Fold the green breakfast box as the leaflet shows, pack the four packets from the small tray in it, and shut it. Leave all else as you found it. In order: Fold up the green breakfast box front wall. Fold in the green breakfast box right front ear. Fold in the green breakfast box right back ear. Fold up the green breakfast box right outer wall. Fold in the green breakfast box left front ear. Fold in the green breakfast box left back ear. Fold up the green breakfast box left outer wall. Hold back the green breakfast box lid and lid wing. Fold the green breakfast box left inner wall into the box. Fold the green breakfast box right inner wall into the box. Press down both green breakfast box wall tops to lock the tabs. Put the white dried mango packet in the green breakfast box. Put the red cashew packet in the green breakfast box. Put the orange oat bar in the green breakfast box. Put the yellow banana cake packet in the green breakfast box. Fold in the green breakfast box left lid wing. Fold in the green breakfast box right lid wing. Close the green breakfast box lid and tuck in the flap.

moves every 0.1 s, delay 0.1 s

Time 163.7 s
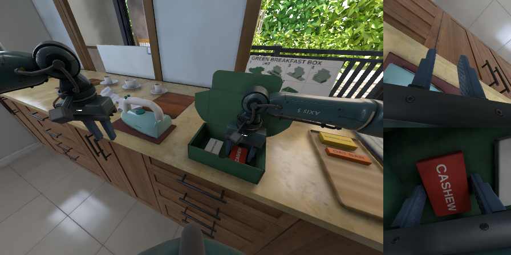C536 R540594329500600500410500545068e606539292 L433569326501600509400500503031e377528274 E500536

hold
hold
R498474500
R499448497500500500497
R507441489e506474489
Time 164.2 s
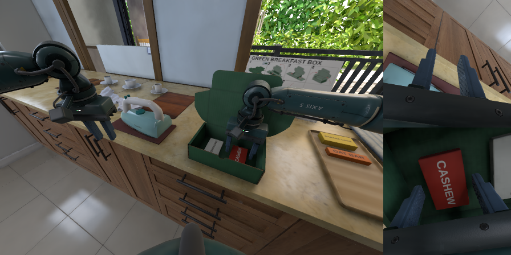C536 R539584329500600500410500545066e605535292 L433569326501600509400500503031e377528273 E500536

R520452479500500500497e517480479
R535471470500500500497e529493468
R545488464500501500497e537505458
R552498466499507500497e538511451
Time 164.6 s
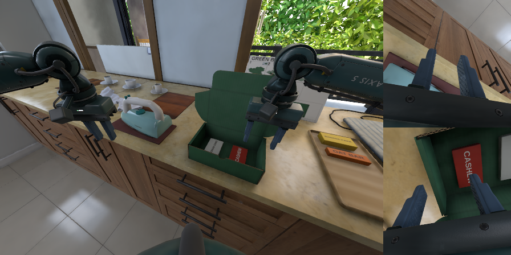C536 R553570317500600501411500545060e617531279 L433569326501600509400501503031e377528274 E500536

R556501472499514500497
R558502485499524500497
R557503496499532499497
R553503505499536499497
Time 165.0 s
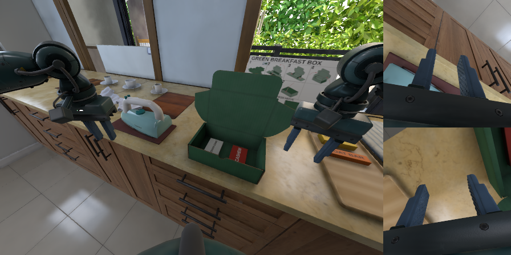C536 R577570310499600500430499571054e628537258 L433569327501600509400501503031e377528274 E500536

R548503510500537499497
R546502513500537499497
R545502514499536499500
R546503515499536499500
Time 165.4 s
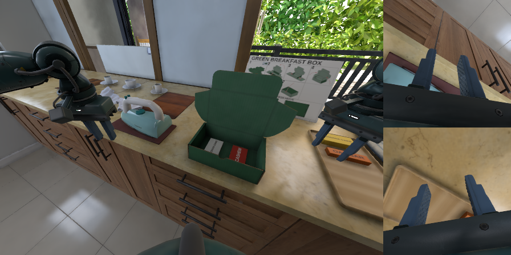C536 R597571315499600500477500597050e631541251 L433569327501600509400501503031e377528274 E500536

R548505517500536499500
R551509521501534499500
R554513524500531499500e498498506
R554518527500524499500e496495514
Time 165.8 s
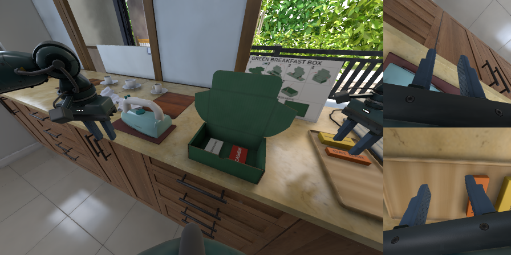C536 R619574323499600499528501596050e631541252 L433569327501600509400500503031e377528274 E500536

R549519528501516499500
R530513518501508499500
R510505507
hold
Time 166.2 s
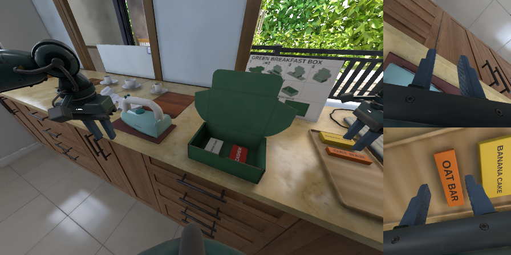C536 R633579331499600500543501590050e629540257 L433569326501600509400500503031e377527274 E500536

hold
hold
hold
R506510498
R512520495
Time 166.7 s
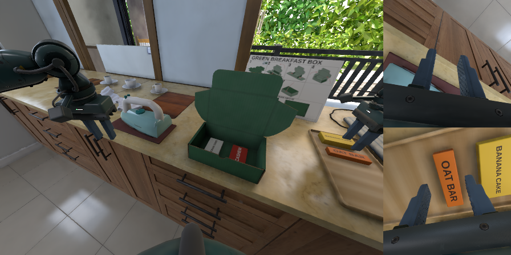C536 R633579331500600500542500591050e629540256 L433569326501600509400500503031e377527274 E500536

R512527494
R508527496
R503521498
R501514500500501500497
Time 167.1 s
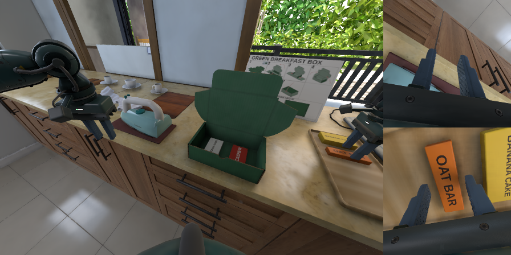C536 R637590329500600500542500591050e630543254 L433569326501600509400500503031e377527274 E500536

R500507500
R500502500500500500497
hold
R500500500500500500497
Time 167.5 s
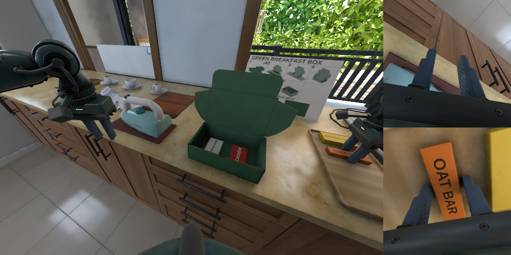C536 R637593329500600500542500591044e630544254 L433569326501600509400500503031e377527274 E500536

hold
R500500500500500500497
hold
R500499500500500500497
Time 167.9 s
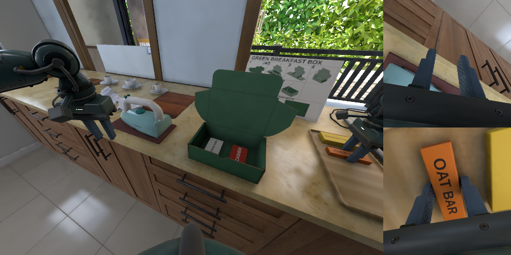C536 R637593329500600500543500590038e630544254 L433569326501600509400500503031e377527274 E500536

hold
R500500500500500500497
hold
R500500500500500500497
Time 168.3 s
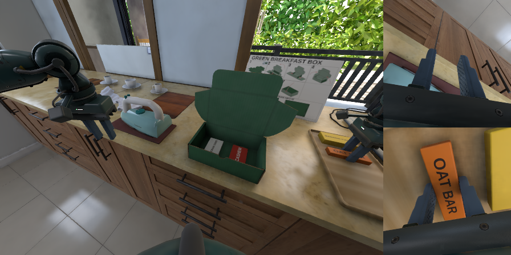C536 R637593329500600500543500590033e630544254 L433569326501600509400500503031e377527274 E500536

hold
R500499500
R500494500500500500497
R499486501
R497475502
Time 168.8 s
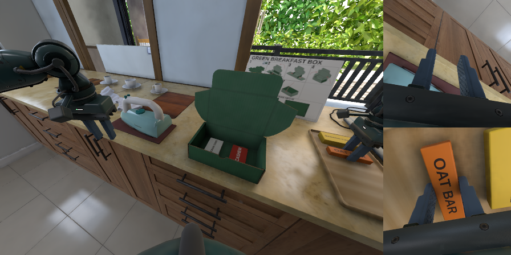C536 R637590329500600500543500590033e630543254 L433569326501600509400500503031e377527274 E500536

R495469502
R496478502
hold
hold
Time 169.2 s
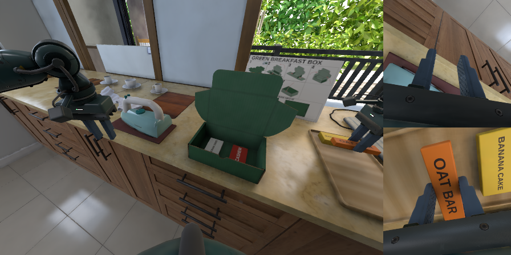C536 R636581330500600500543500590033e630541255 L433569326501600509400500503031e377527274 E500536

hold
R478485489500493500500
R456471479500485500500
R445471475500475500500
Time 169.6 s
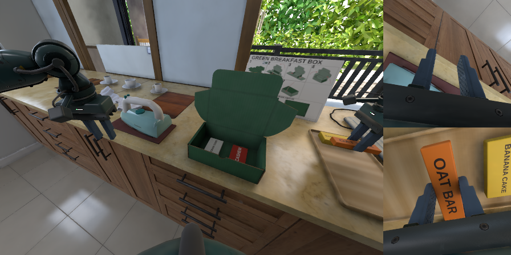C536 R626576325500600500533500594033e630541252 L433569326501600509400500503031e377527274 E500536

R443481477500467500500
R442490479500463501500
R444494481500462501500e500495499
R445497482499461501500
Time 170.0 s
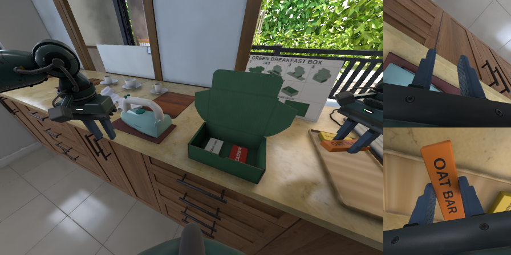C536 R602570316501600501482499598033e631541250 L433569327501600509400500503031e377528274 E500536

R445499484499460501500
R443500487499460501500
R440499490500462501500
R436499498500465501500
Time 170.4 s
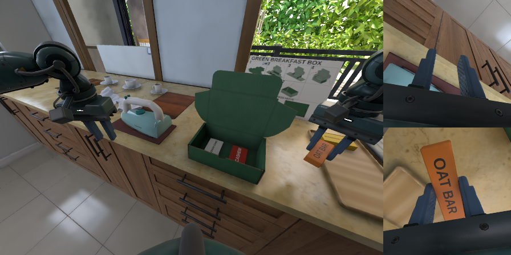C536 R578570310501600501431500572033e628538258 L433569326501600509400500503031e377528274 E500536

R433499507499470501500e475481549
R434499518499479501500e467478553
R437499527500487501500
R440499534
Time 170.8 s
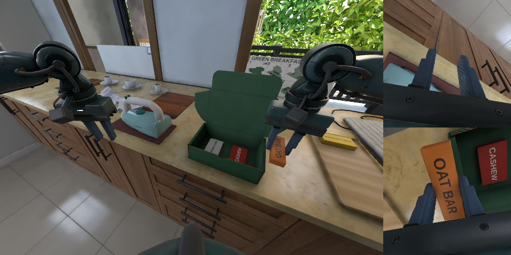C536 R551570317501600500411501546033e615530280 L433569327501600509400500503031e377528274 E500536

R443501538
R445506540
R447514539
R458533532501500500500e459509527
